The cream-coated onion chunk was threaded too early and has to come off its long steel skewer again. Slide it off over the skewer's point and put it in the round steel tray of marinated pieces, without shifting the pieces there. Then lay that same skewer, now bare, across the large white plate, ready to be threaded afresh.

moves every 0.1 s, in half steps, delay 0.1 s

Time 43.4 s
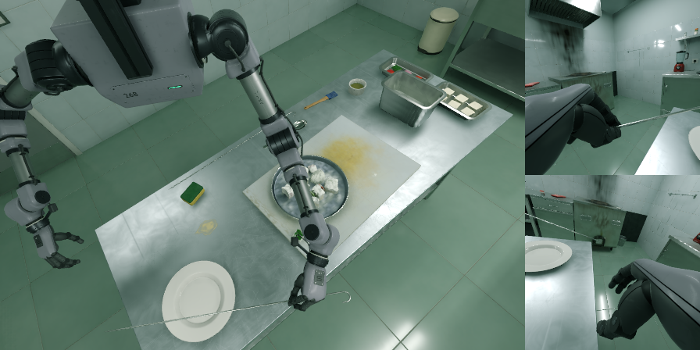C557 R304723324537593504512500401059t515510624i524584626m505584625r486584622l464584610e277631412 L493726279445576465488534593000t515460624i521450625m505453624r488457556l472459551e495672392

B509473487
B507479491
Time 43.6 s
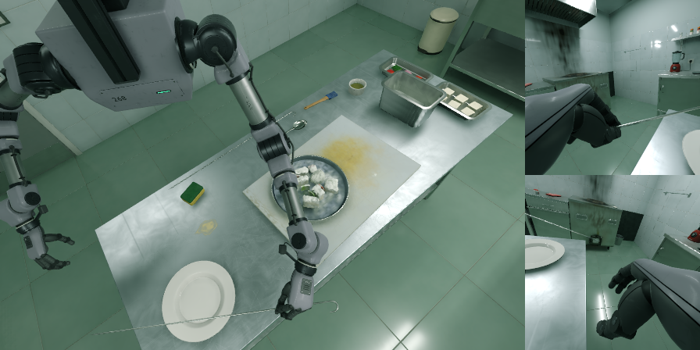C557 R296723324537593503509500400059t515510624i524584626m505584625r486584622l464584610e270631412 L483726274444576467491534593000t515460624i521450625m505453624r488457556l472459551e487672387

B505485493
B503491496
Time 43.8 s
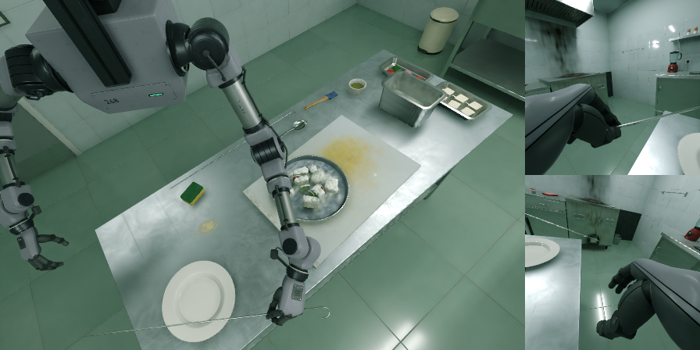C557 R291723323537593503508500400059t515510624i524584626m505584625r486584622l464584610e266631412 L478726272444576467492534594000t515460624i521450625m505453624r488457556l472459551e482672384

hold
hold
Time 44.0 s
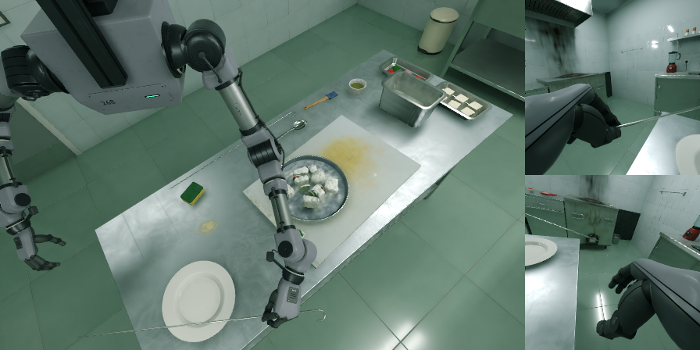C557 R289723323537593503508500400059t515510624i524584626m505584625r486584622l464584610e263631412 L475726271443576468492534594000t515460624i521450625m505453624r488457556l472459551e480672382

hold
hold
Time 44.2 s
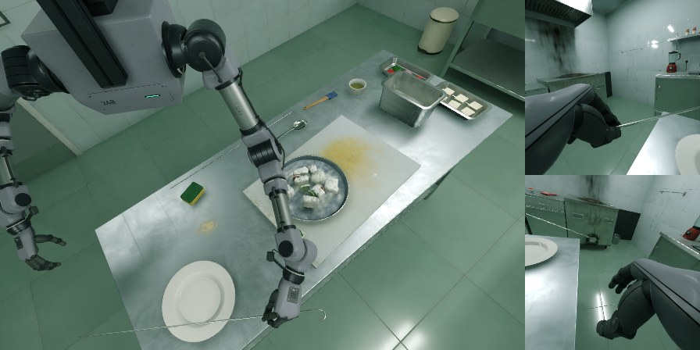C557 R289723323537593503508500400059t515510624i524584626m505584625r486584622l464584610e263631412 L476726271443576468492534594000t515460624i521450625m505453624r488457556l472459551e480672382

L498500501
L496504505
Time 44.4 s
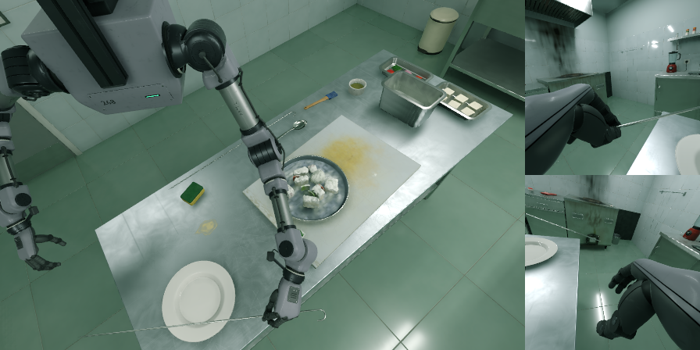C557 R289723323537593503508500400059t515510624i524584626m505584625r486584622l464584610e264631412 L476726271443576468492534594000t515460624i521450625m505453624r488457556l472459551e480672382

L492510513
L481520525500500503500
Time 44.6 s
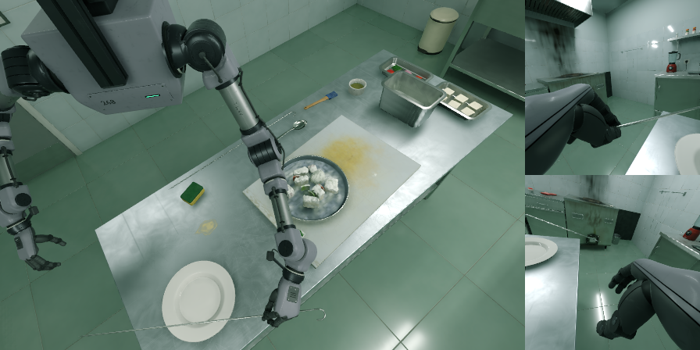C557 R289723323537593503508500400059t515510624i524584626m505584625r486584622l464584610e264631412 L475727272443576468492534594000t515460624i521450625m505453624r488457556l472459551e480672382

L472530537500498503500
L464542550500498503500
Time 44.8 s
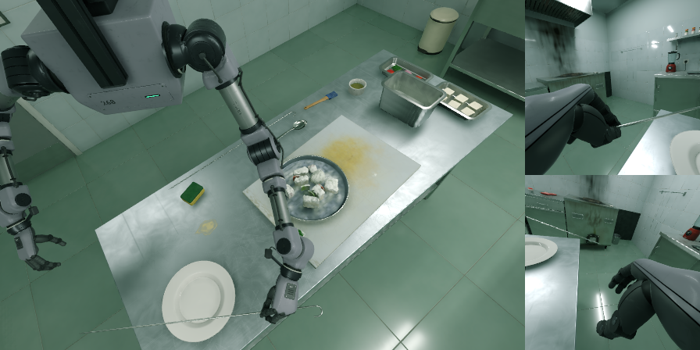C557 R289723323537593503508500400059t515510624i524584626m505584625r486584622l464584610e263631412 L473729275443575467492534594000t515460624i521450625m505453624r488457556l472459551e479673385

L460546555500498503500
L457548557499498506500
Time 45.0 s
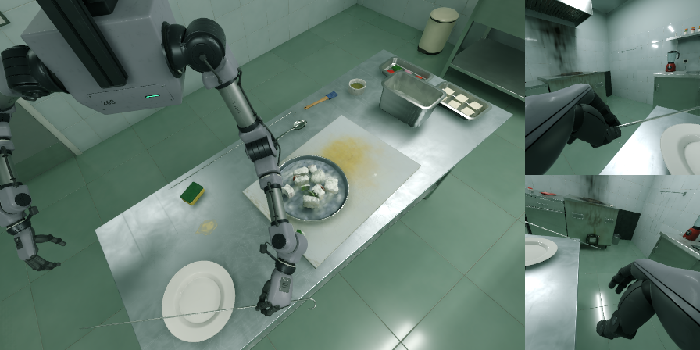C557 R289723323537593503508500400059t515510624i524584626m505584625r486584622l464584610e263631412 L469734280443575467491534593000t515460624i521450626m505453624r488457556l472459551e477675389

L458548556
L466554548501498504500
